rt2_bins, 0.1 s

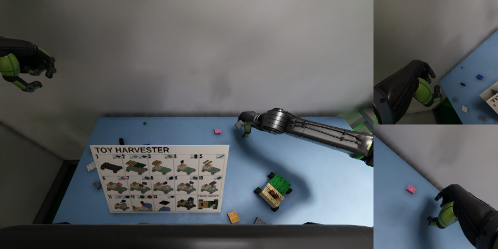R 476 -251 849, 0 -1 -100, 100 9 0, 34, tips 15 13 124, 15 81 126, 6 43 74, -10 40 66, -21 39 60. L 402 360 1168, -1 -1 -100, -99 17 0, 12, tips 17 -28 106, 17 -66 107, 6 -44 74, -10 -40 66, -21 -39 59. Base. Head 0 54. Camera 95 1 1414, 59 0 -81, 0 -100 0

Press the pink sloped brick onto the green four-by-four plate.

0 130 133 126 128 128 153 164 128 126 128 128 130 128 128 128 128 128 128 128 128 129 128 128 128 128 128 128 128 223 128 128 128 128 128 128 128 128 128 128 128 128 128 128 128 128 128 128 128 128
